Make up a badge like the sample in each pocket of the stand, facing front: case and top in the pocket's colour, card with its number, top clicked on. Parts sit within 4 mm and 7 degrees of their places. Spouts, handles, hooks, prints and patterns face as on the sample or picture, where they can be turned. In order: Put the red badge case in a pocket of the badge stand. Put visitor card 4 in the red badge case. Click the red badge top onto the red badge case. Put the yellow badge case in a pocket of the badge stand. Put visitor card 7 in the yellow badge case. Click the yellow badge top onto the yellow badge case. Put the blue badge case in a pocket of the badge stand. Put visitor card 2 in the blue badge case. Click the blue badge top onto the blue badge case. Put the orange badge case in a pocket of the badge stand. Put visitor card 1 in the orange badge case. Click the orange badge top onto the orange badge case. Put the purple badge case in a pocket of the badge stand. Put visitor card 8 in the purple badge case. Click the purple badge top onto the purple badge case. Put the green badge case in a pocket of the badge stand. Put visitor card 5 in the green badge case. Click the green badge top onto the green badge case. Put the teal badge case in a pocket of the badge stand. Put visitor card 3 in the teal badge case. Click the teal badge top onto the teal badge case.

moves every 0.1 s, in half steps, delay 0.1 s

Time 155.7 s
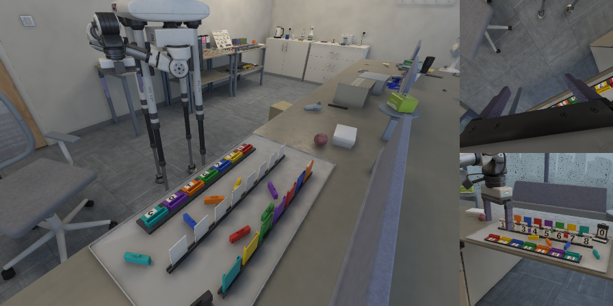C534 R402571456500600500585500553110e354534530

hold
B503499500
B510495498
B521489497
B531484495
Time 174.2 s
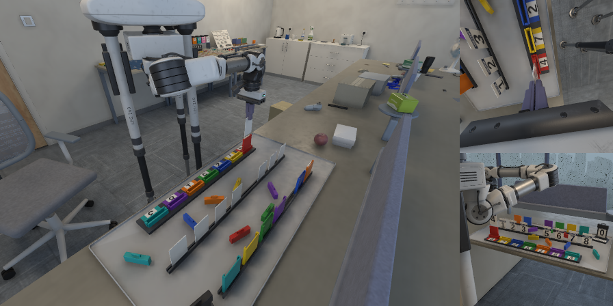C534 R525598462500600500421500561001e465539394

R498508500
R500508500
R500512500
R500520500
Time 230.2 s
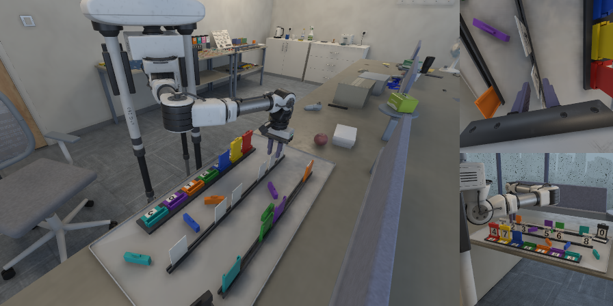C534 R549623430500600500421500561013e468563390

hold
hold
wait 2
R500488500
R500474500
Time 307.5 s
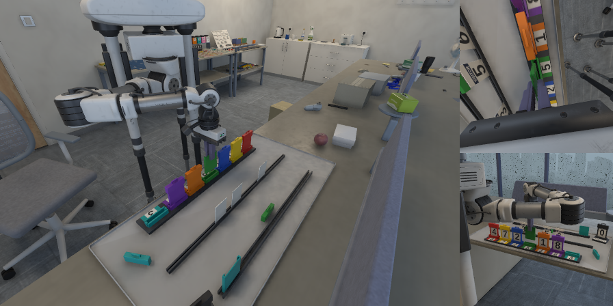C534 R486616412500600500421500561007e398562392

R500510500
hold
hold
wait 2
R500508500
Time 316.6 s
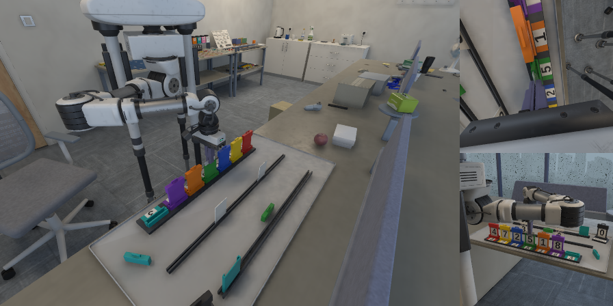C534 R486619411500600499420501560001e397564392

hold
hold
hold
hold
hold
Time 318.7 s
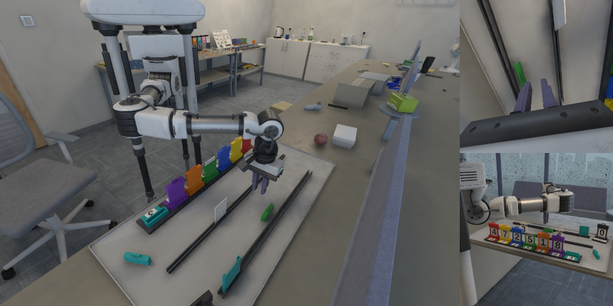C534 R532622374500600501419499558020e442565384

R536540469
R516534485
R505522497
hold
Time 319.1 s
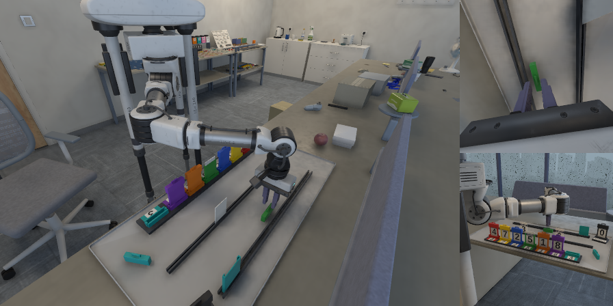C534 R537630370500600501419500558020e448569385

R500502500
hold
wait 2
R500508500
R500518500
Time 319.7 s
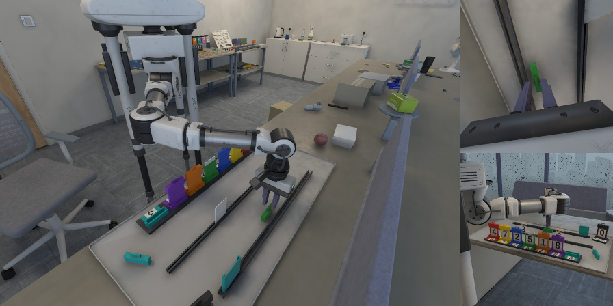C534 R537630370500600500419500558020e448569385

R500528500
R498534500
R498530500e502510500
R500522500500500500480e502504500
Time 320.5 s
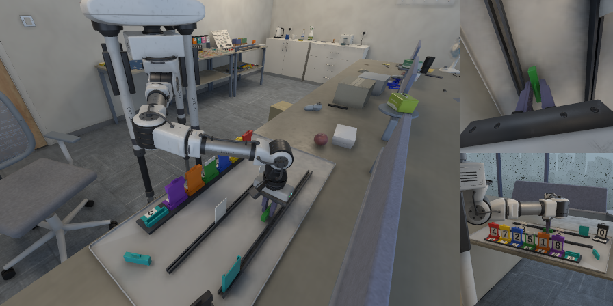C534 R537639370500600500419500558013e448573385

hold
R498490500
R498476501
R490454508
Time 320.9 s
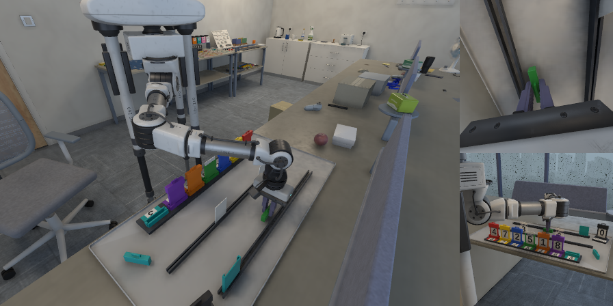C534 R536637369500600500419500558013e447572385

R479438520
R461432536e452462493
R443438548500502500500
R433444556
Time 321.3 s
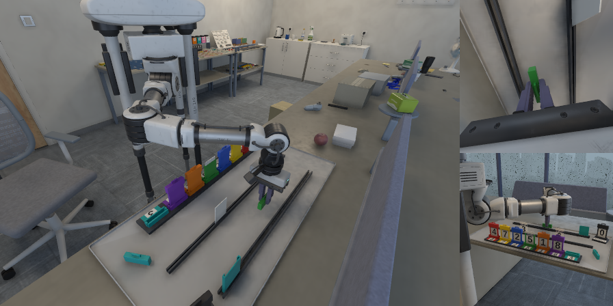C534 R530624375500600499419501559013e438565384

R428454563e425472503
R427460565502502500500
R425464566
R425468566
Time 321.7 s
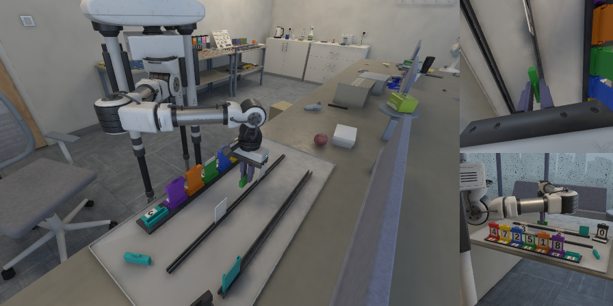C534 R514614389501600499420501560013e422560385

R425472566502502500500e433486515
R422476568e432484519
R422480568e433490521
R429490563e435494522
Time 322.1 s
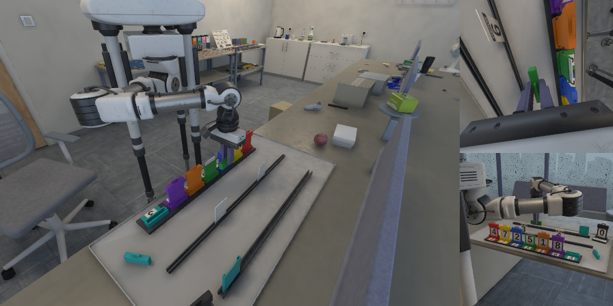C534 R497609403501600499420501560013e406558389

R440498552
R464510532
R487518513
R497514503
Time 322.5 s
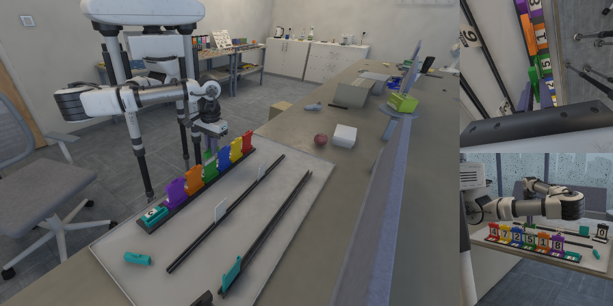C534 R487609412500600500420501560013e399559392

hold
hold
hold
hold
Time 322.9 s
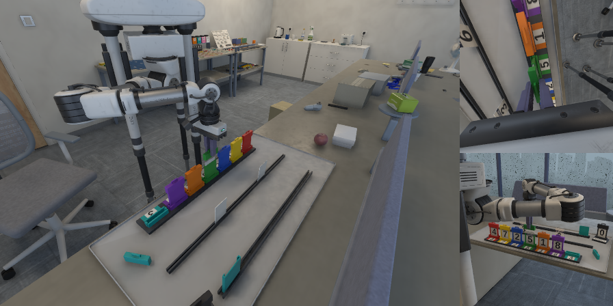C534 R487611412500600500420500560013e399559392

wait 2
R499508498
R495516495
R497522497
R499524498
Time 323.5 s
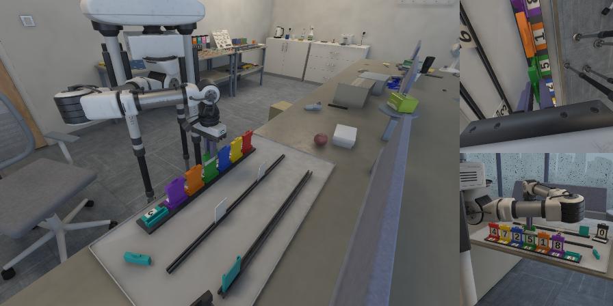C534 R486613412500600500420500560013e398561392

R500524500
R500524500
R500524500
R500524500
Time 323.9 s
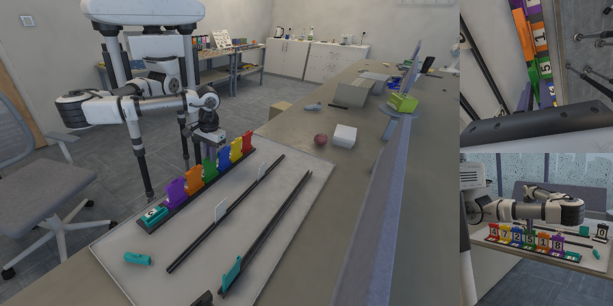C534 R486618412500600500420500560013e398564392

R500526500
R500530500
R500532500
R500528500
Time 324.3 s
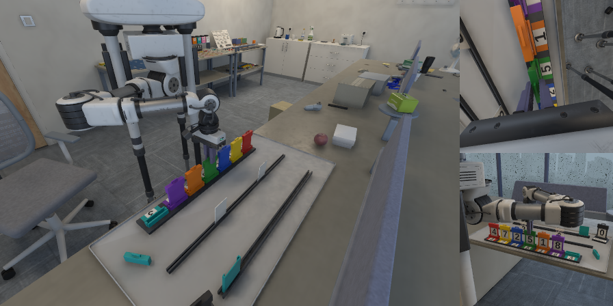C534 R486619412501600499420501560013e398564392

R500512500
R498496500e496492501
R500482500e500484500
R500474502e502480500
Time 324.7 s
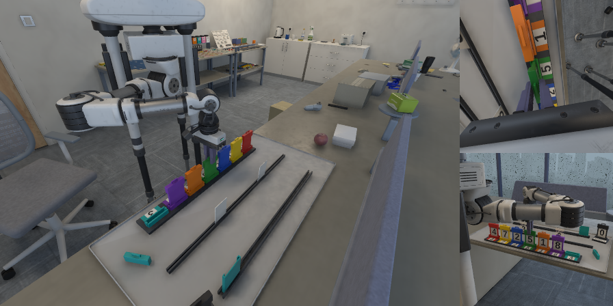C534 R486618412500600500420500560013e398563392

R501480502
R502490500
hold
hold
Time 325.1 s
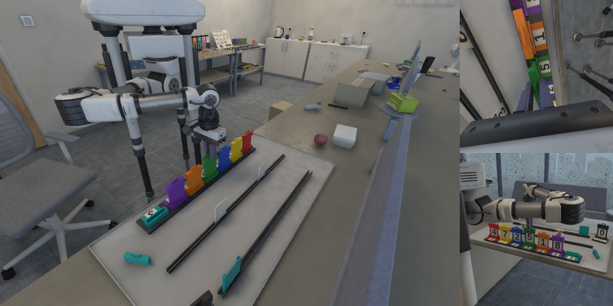C534 R486615412500600500420500560013e398561392

hold
hold
hold
R498508500
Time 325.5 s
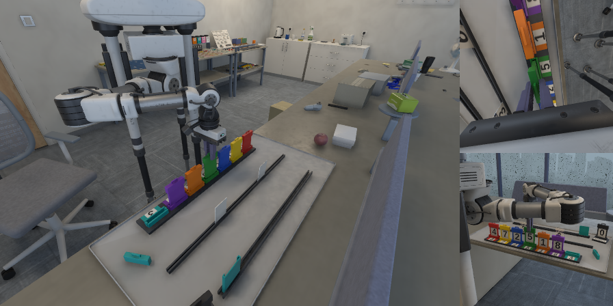C534 R486615412500600500420500560013e398561392

R498516500
R499518498
R500516500
R500510500
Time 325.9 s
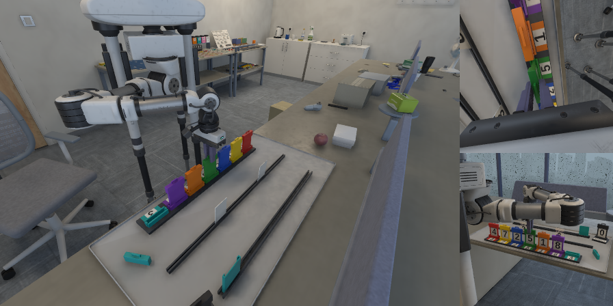C534 R486618412500600500420500560013e398563392

R500506500500500500513
hold
R500502500
hold
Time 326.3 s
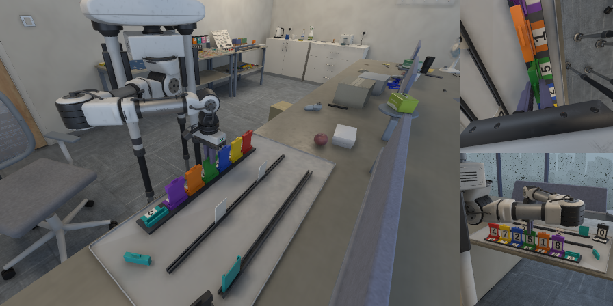C534 R486619412500600500420500560017e398563392

hold
hold
hold
hold
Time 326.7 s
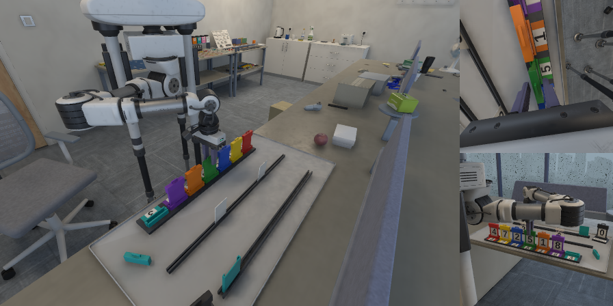C534 R486619412500600500420500560026e398563392

R500490500
R500476500
R501460496
R503452488
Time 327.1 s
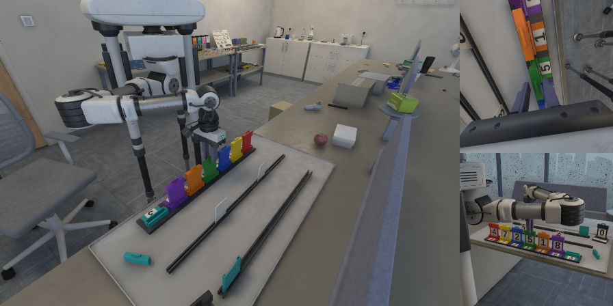C534 R486614411500600500420500561026e398561392

R509458461
R515470429e504484499
R519484410e509492496
R521492402e514498493
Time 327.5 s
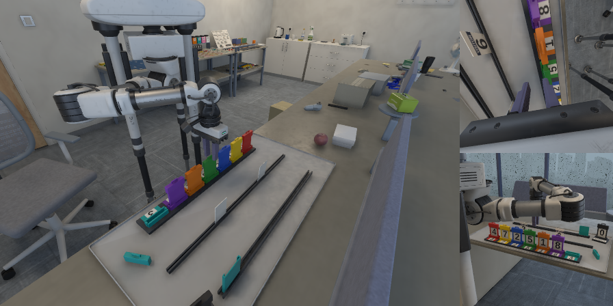C534 R489607398500600500420500560026e399558392

R520498398e523502491
R520500398e525504490
R522504398498502500500e529502488
R522506398e534504487
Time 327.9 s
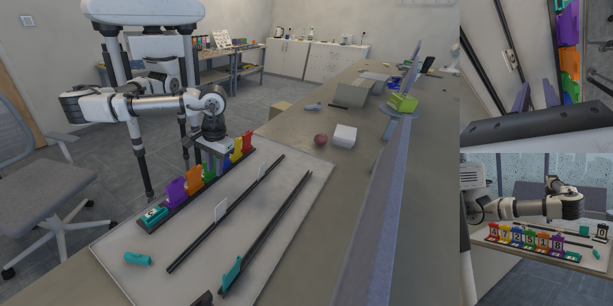C534 R494607376500600501421500561026e405559390

R522508398e540502487
R522510398e542502487
R522512398e548506487
R522514398e559506485
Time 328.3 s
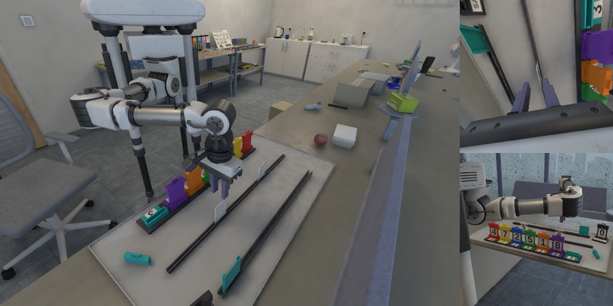C534 R499608354500600501421500561026e414560387

R522516398e565506487
R522516400498500501500e573506488
R522518400e576506493
R521522402e588508494
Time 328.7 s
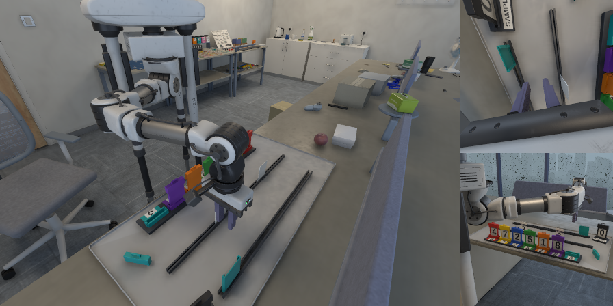C534 R503611332500600501421499561026e430561384

R519528412e584512501
R515530428
R511526455
R504526482
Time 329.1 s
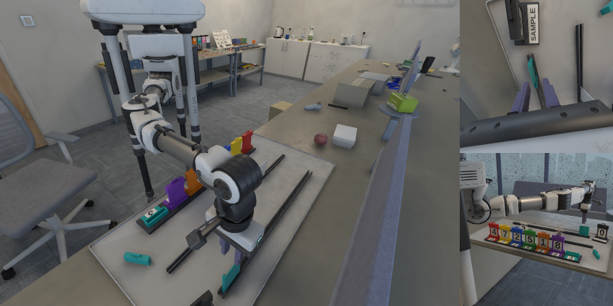C534 R507617317500600501421500561026e447563385

R501516494
hold
hold
hold
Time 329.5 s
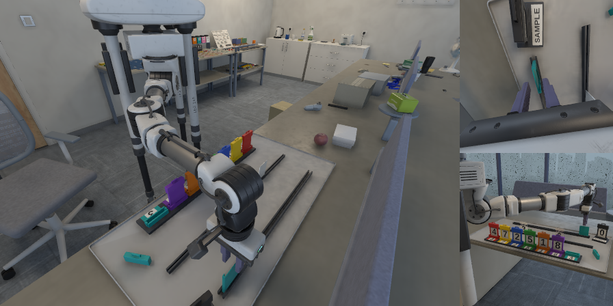C534 R507619317500600500421500561026e447564385

hold
R500506500
R500516500
R500526500
R500530500
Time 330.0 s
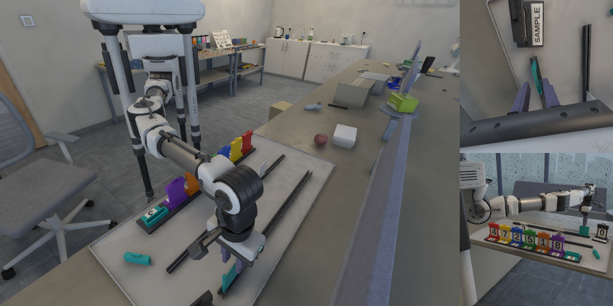C534 R507621317500600500421500561026e447566385

R500526500
R500518500500500500480
R500512500
R500508500
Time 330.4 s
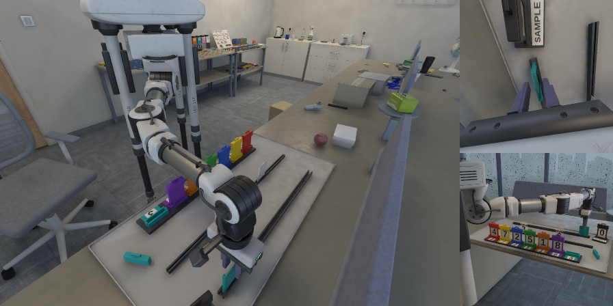C534 R507626317500600500421500561026e447569385

hold
hold
hold
hold
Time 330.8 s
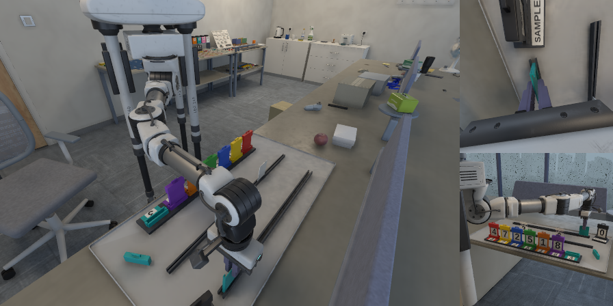C534 R507627317500600500421500561007e447569385

hold
R500500500500500500497
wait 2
R500488500
R500474502
R487462511
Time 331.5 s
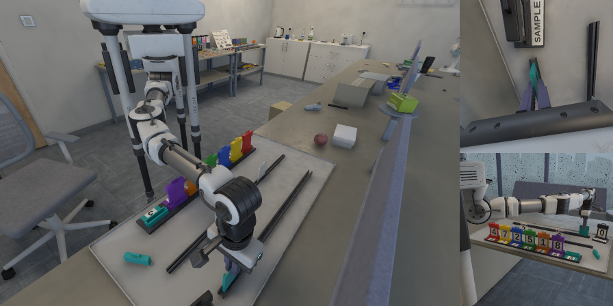C534 R507624317500600500421500561007e447568385

R470456524
R443462540
R425472556
R415480564
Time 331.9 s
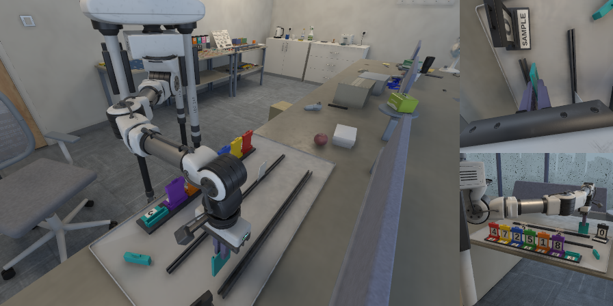C534 R496616325500600499421500561007e427565384

R412486566
R412490568
R414490568
R412494568
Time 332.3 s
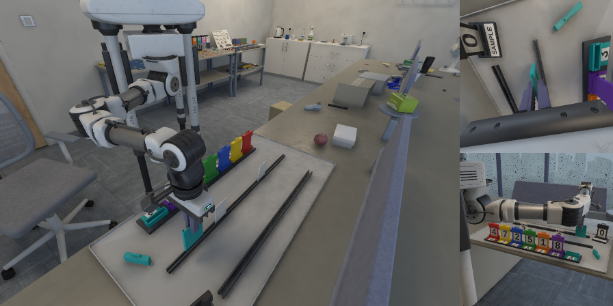C534 R477614339500600499421501561007e402567390

R412496568502500499500
R412498568
R414502566
R422508562
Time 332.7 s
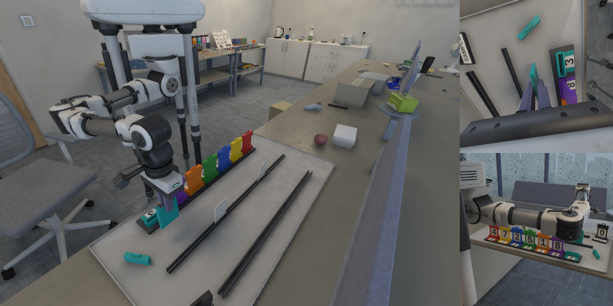C534 R458613354500600499421501561007e382571402

R432512552
R458518531
R483522512
R497516503
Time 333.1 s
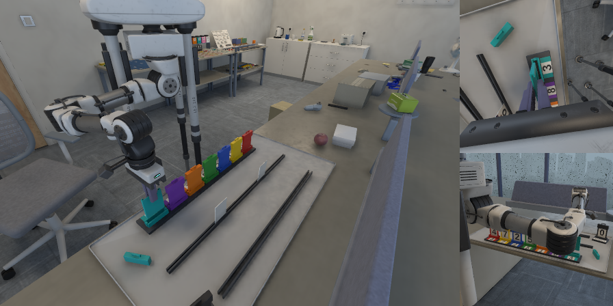C534 R448617361500600499421501561007e373575410

hold
hold
hold
Re489420502
hold
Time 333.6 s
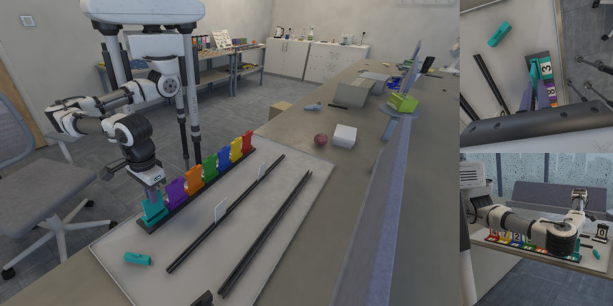C534 R448618361500600500421500561007e372569410

hold
hold
hold
hold
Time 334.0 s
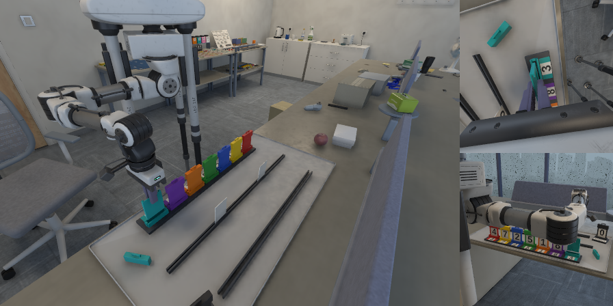C534 R448618361500600500421500561007e372566410

R500508502
R500518502
R500524502500498498500
R500524502
